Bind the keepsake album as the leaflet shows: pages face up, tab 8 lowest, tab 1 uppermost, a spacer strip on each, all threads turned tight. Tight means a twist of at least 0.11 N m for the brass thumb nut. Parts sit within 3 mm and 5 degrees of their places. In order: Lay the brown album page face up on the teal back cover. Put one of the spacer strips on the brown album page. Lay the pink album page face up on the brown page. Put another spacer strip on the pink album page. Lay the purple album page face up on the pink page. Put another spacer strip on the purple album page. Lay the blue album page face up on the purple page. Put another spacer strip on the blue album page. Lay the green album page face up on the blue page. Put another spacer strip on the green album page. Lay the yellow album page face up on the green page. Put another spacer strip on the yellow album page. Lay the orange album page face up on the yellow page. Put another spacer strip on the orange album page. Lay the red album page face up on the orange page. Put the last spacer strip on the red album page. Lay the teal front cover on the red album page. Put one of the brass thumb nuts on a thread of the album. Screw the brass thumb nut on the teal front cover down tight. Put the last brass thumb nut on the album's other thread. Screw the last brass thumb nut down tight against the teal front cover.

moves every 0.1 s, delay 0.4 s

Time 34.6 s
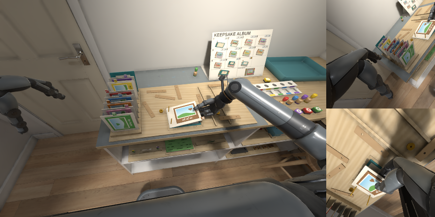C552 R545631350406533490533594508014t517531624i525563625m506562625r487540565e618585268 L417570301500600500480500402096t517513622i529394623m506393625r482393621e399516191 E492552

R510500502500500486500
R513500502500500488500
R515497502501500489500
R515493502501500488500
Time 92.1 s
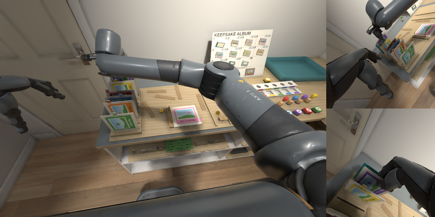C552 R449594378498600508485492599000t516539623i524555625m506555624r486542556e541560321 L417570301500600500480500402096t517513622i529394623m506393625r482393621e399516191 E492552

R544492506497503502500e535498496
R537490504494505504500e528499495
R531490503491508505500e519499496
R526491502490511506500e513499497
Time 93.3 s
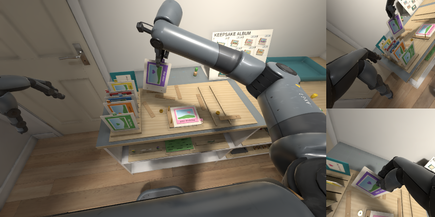C552 R495584383480597486510516598000t516539623i524555625m506555624r486542556e577560318 L417570301500600500480500402096t517513622i529394623m506393625r482393621e399516191 E492552

R526507493489512508500
R526509492489512508500
R526510492488512508500
R525511491488512508500
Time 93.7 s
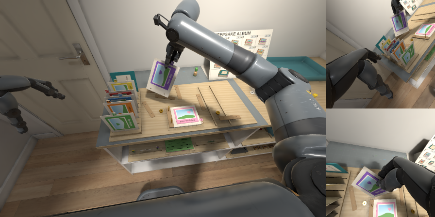C552 R507586381463589474526537589000t517539623i524555625m506555624r486542556e586564314 L417570301500600500480500402096t517513622i529394623m506393625r482393621e399516191 E492552

R525512489489512508500
R525513488489512508500e522507481
R525514487489512508500e522505480
R524515486489512508500
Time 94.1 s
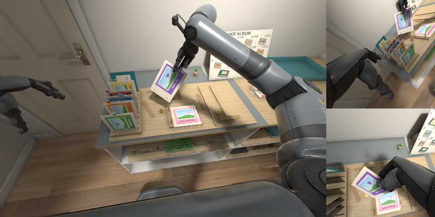C552 R516589378449580469535552578000t517539623i524555625m506555624r486542556e593567310 L417570301500600500480500402096t517513622i529394623m506393625r482393621e399516191 E492552

R523516485489511508500
R523517483488511509500
R522518482488512509500
R522519482489512508500
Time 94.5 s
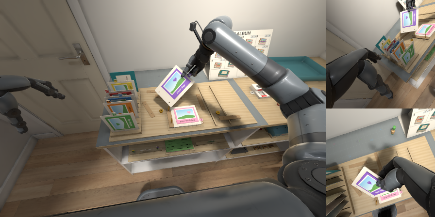C552 R528595372432566468540570558000t517539623i524555625m506555624r486542556e604570299 L417570301500600500480500402096t517513622i529394623m506393625r482393621e399516191 E492552

R522519481489512508500
R520521479489512508500
R519522478489511508500
R518522479489511508500
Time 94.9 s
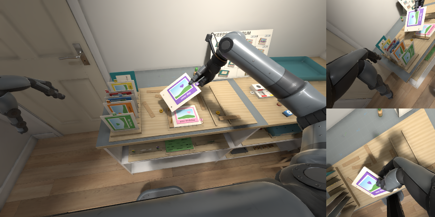C552 R536601366420552470539583540000t517539623i524555625m506555624r486542556e610573291 L417570301500600500480500402096t517513622i529394623m506393625r482393621e399516191 E492552

R516520481490510507500
R512516485493507505500
R507510490495505503500
R503505495
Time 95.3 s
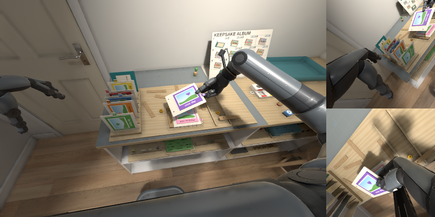C552 R544610358410538479534592519000t517539623i524555625m506555624r486542556e618574279 L417570301500600500480500402096t517513622i529394623m506393625r482393621e399516191 E492552

hold
hold
hold
hold
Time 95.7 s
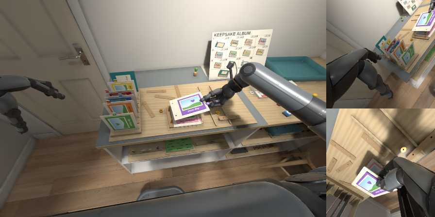C552 R550617351405528486528596505000t517539623i524555625m506555624r486542556e621574271 L417570301500600500480500402096t517513622i529394623m506393625r482393621e399516191 E492552

hold
R500500500500500501500
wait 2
R496502498501501500500
R492504496502501501500
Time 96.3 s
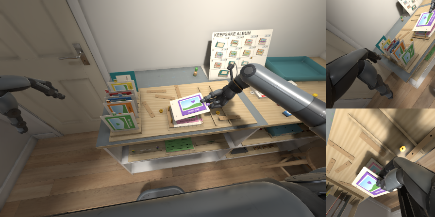C552 R550617351405528486528596504000t517539623i524555625m506555624r486542556e621574270 L417570301500600500480500402096t517513622i529394623m506393625r482393621e399516191 E492552

R490505495502501501500
R490505496502501501500
R493506498
R497505499
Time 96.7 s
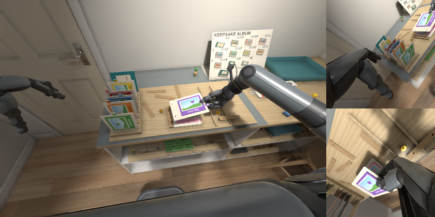C552 R549618351405527487527596505000t517539623i524555625m506555624r486542556e621575270 L417570301500600500480500402096t517513622i529394623m506393625r482393621e399516191 E492552

R499505500
R500505500
R500505500
R500506500
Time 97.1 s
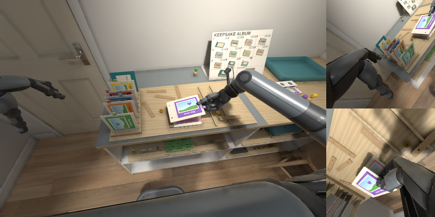C552 R545620349404526489526596507000t517539623i524555625m506555624r486542556e621576268 L417570301500600500480500402096t517513622i529394623m506393625r482393621e399516191 E492552

R500506500
R500505500
R500504500
R500503500
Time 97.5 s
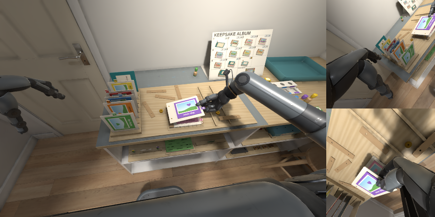C552 R545622349404526489526596507000t517539623i524555625m506555624r486542556e621577268 L417570301500600500480500402096t517513622i529394623m506393625r482393621e399516191 E492552

hold
Rt505526488i499483492m500489494
hold
hold
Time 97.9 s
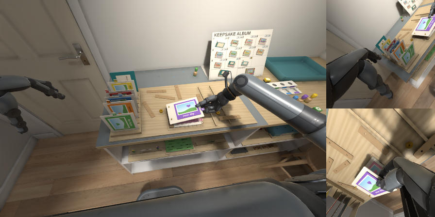C552 R545624349404526489526596507000t517539623i524555625m506555624r486542556e621578268 L417570301500600500480500402096t517513622i529394623m506393625r482393621e399516191 E492552

hold
hold
hold
R500501500
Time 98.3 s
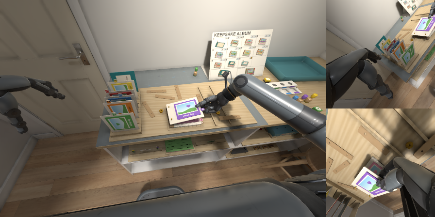C552 R545625349404526489526596507000t517539623i524554625m506555624r486542556e621578268 L417570301500600500480500402096t517513622i529394623m506393625r482393621e399516191 E492552

R500503500
R500506499
R501508499
R501510500
R500510500
R500508500
R500505500
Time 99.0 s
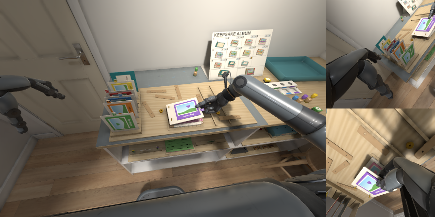C552 R545626349404526489526596507000t517539623i524554625m506555624r486542556e621579268 L417570301500600500480500402096t517513622i529394623m506393625r482393621e399516191 E492552

hold
R500501500
hold
hold
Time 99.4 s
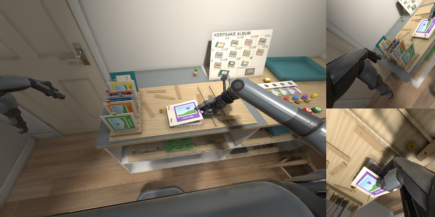C552 R545630349404526489526596507000t517539623i524554625m506555624r486542556e620581268 L417570301500600500480500402096t517513622i529394623m506393625r482393621e399516191 E492552

Rt504520492i499487494m500492496
Rt501507498i500496499m500497499
Rt500499500i500501500m500501500
Rt500499500i500501500m500501500
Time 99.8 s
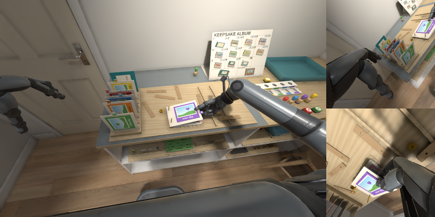C552 R545631349404526489526596507000t517539623i524554625m506555624r486542556e620581268 L417570301500600500480500402096t517513622i529394623m506393625r482393621e399516191 E492552

Rt500498500i500501500m500502500
Rt500498500i500502500m500502500
Rt500495500i501507500m500506500r500499502
Rm500504500r500499505
